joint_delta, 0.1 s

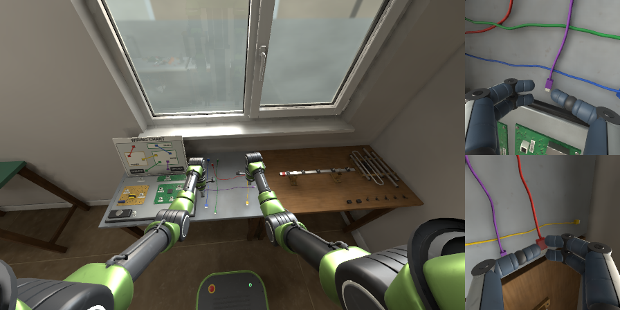R joints -8 25 68 1 -99 9, 682 -149 836, 56 -1 -83, 83 -2 56, 5, tips 0 -11 128, 12 12 131, -12 11 130. L joints -8 31 51 5 -106 12, 634 143 787, 28 2 -96, -96 -6 -28, 22, tips 0 20 129, 12 -19 131, -12 -19 131. Torso joints 664. Base. Camera 114 -6 1668, 67 -5 -74, -7 -100 0

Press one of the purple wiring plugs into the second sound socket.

R518515473488528407495t500503499i500493496m500494496 L504540415505505494499t500500501i500500500m500500500 B500500500
